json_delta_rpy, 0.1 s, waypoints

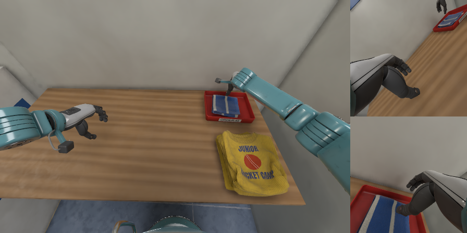R 719 -284 114, 29 0 -96, 85 -46 25, 61, tips 15 9 125, 21 85 125, 4 85 125. L 423 266 182, 16 -5 -99, -95 26 -17, 52, tips 15 -13 124, 21 -80 126, 4 -81 125. Base. Head 0 50. Camera 138 0 580, 64 0 -77, 0 -100 0

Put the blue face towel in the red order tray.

{"right": {"position": {"x": -40.9, "y": 9.1, "z": 37.9}, "rotation": {"roll": -0.4, "pitch": 2.5, "yaw": 3.0}, "grip": 1.00, "thumb": {"thumb_x": 0.0, "thumb_y": -21.7, "thumb_z": -0.9}, "index": {"index_x": 0.0, "index_y": 17.0, "index_z": 0.0}, "middle": {"middle_x": 0.0, "middle_y": 21.4, "middle_z": 0.1}}, "left": {"position": {"x": 0.7, "y": -0.8, "z": -0.3}, "rotation": {"roll": -0.3, "pitch": -0.6, "yaw": 0.5}, "grip": 0.55, "thumb": {"thumb_x": -0.4, "thumb_y": 0.1, "thumb_z": 0.4}, "index": {"index_x": 0.0, "index_y": 0.1, "index_z": 0.0}, "middle": {"middle_x": -0.3, "middle_y": 0.0, "middle_z": 0.0}}, "base": {"forward": 0.0, "left": -0.8, "turn_left": 0.0}, "head": {"pan": 0.0, "tilt": -0.3}}
